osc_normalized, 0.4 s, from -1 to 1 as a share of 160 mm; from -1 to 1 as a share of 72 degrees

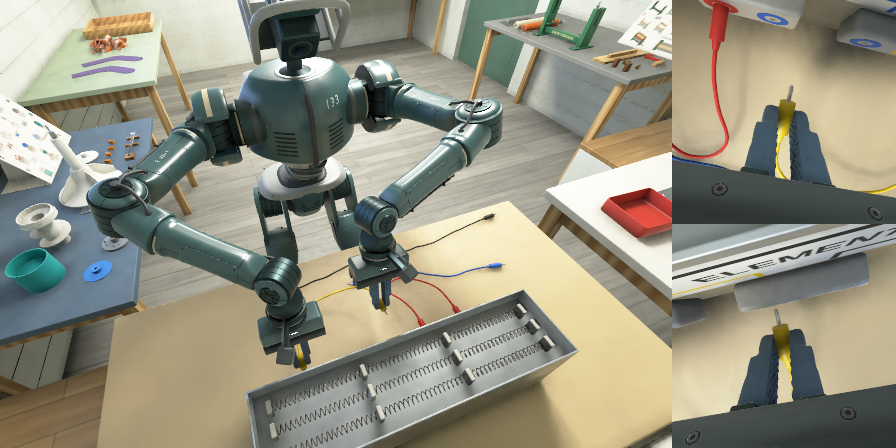R 560 -165 64, 24 1 -97, 0 -100 0, 11. L 513 25 93, 26 0 -96, 0 -100 0, 12. Base. Camera 814 -159 696, -66 20 -73, 33 94 -3

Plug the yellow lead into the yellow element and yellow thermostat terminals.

[0.059, 0.001, -0.001, -0.007, 0.000, 0.006, 0.99, 0.000, 0.000, 0.000, 0.000, 0.000, 0.000, 1.00, 0.000, 0.000, 0.000]
